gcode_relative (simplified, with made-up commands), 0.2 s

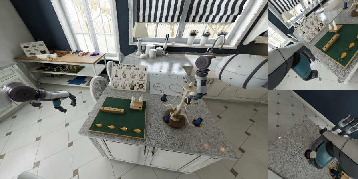R 736 -318 227, 42 7 -91, -89 -15 -42, 28, tips 22 35 153, 30 82 154, 6 83 154. L 427 559 199, 0 0 -100, -97 26 0, 40, tips 22 -28 153, 30 -89 155, 6 -88 155. Base. Head 13 40. Camera 129 18 696, 75 17 -64, 22 -98 0

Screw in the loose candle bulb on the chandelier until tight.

T1 G91 G1 X-2.2 Y1.2 Z-1.1 A-0.1 B0.0 C-23.8 S12.3
T1 M100 (thumb) 0.5 3.3 -1.6
T1 M100 (index) -0.1 -2.7 -1.1
T1 M100 (middle) -0.3 -0.9 -0.2
T2 G91 G1 X0.0 Y0.0 Z0.0 A0.0 B0.0 C0.0 S40.5
